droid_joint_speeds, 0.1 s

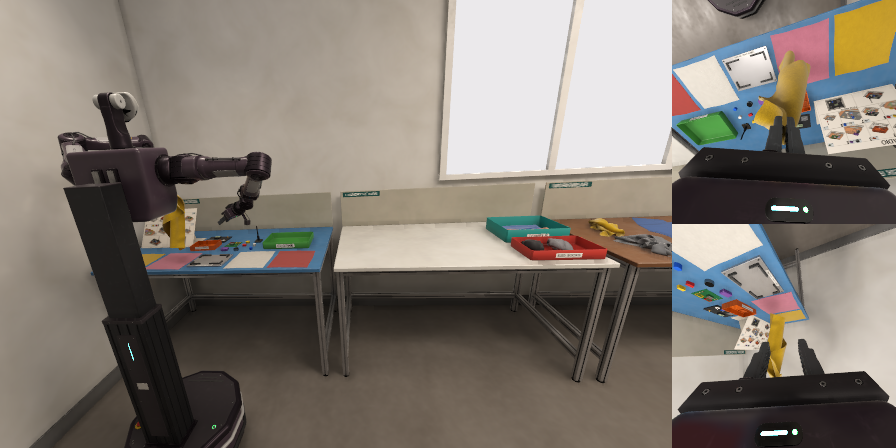R joints 72 94 -104 128 -20 22 48, 371 -178 1144, 27 80 -53, -95 31 -1, 40. L joints 128 45 -121 92 -74 21 115, 566 256 1301, 20 -7 -98, 35 94 1, 5. Torso joints 944. Base. Camera -954 -913 1512, 95 10 -29, 8 -99 -6

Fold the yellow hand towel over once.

[-0.16, -0.13, -0.16, -0.13, 0.41, -0.08, 0.00, 0.64, -0.12, -0.30, 0.20, 0.04, 0.03, -0.05, 0.32, 1.00, 0.000, 0.000, 0.000, 0.00]
